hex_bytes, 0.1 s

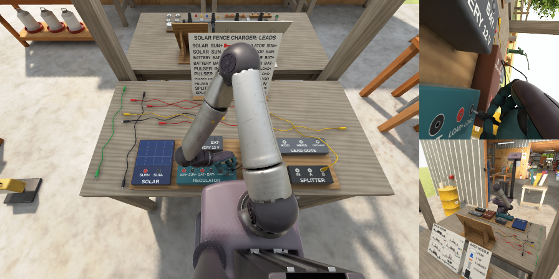R 103 714 229, 61 62 -50, 64 0 77, 1, tips 17 34 107, 19 55 108, 7 45 62, -10 43 55, -22 42 51. Base. Head 0 62. Camera 1643, 0 88 47, 100 0 0

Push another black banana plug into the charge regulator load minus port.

8178067ED800800800FFF800800800800800800800800800800800800800800800800800800800800
